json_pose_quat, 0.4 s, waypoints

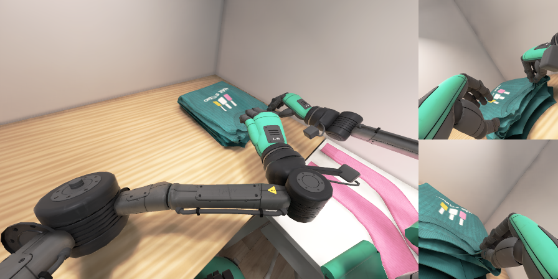R 539 -427 85, 64 15 -75, 74 16 66, 0, tips 13 40 125, 21 49 125, 4 50 126, -12 47 121, -28 49 110. L 421 -274 125, 66 -23 -71, -70 13 -70, 33, tips 15 -23 125, 21 -70 125, 4 -71 125, -13 -71 121, -27 -72 110. Base. Head -20 32. Camera 197 -31 378, 63 -29 -72, -33 -94 9
{"right": {"position": [0.539, -0.427, 0.085], "rotation": [0.215, 0.587, 0.729, 0.278], "gripper": 0.000, "thumb": [0.013, 0.040, 0.125], "index": [0.021, 0.049, 0.125], "middle": [0.004, 0.050, 0.126], "ring": [-0.012, 0.047, 0.121], "little": [-0.028, 0.049, 0.110]}, "left": {"position": [0.421, -0.274, 0.125], "rotation": [0.203, -0.576, 0.724, -0.319], "gripper": 0.033, "thumb": [0.015, -0.023, 0.125], "index": [0.021, -0.070, 0.125], "middle": [0.004, -0.071, 0.125], "ring": [-0.013, -0.071, 0.121], "little": [-0.027, -0.072, 0.110]}, "base": [0.000, 0.000, 0.000], "head": [-0.349, 0.558]}

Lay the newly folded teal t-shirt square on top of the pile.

{"right": {"position": [0.537, -0.428, 0.083], "rotation": [0.233, 0.579, 0.721, 0.301], "thumb": [0.018, 0.071, 0.110], "index": [0.019, 0.031, 0.117], "middle": [0.005, 0.040, 0.121], "little": [-0.028, 0.050, 0.110]}, "left": {"ring": [-0.012, -0.071, 0.121], "little": [-0.028, -0.072, 0.109]}}
